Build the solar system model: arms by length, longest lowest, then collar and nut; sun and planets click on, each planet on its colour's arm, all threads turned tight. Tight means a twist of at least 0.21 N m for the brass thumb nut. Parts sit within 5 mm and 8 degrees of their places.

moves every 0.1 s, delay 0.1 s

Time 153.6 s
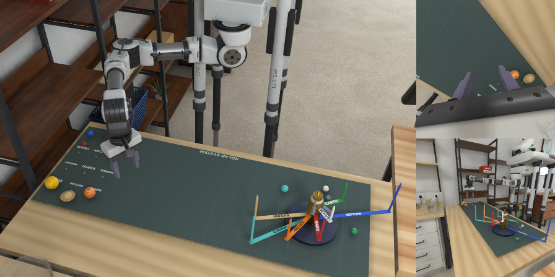C542 R436739477501600500427501431057e431688567

R437513511500486500500
R437514511500486500500
R437515511500485501500
R437516511500485501500
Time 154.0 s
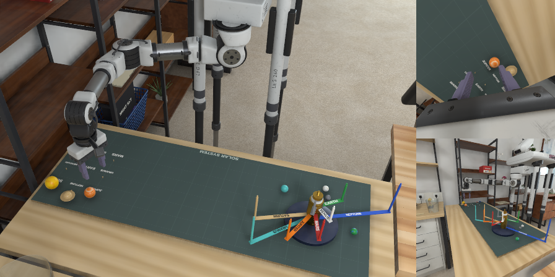C542 R410745481501600501442501418057e430690570

R437516511500486501500
R441516510500487501500
R448516508500488501500
R459514506500490501500
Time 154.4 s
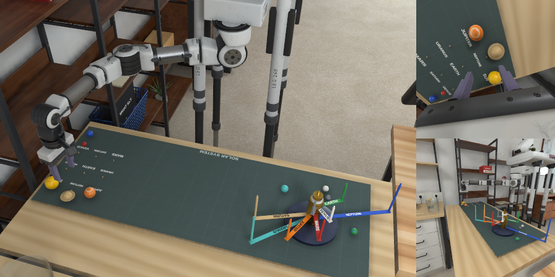C542 R381753486500600501461501408057e432693561

R470511504500493501500
R481509502499495501500
R491507500
R496504500500499500500
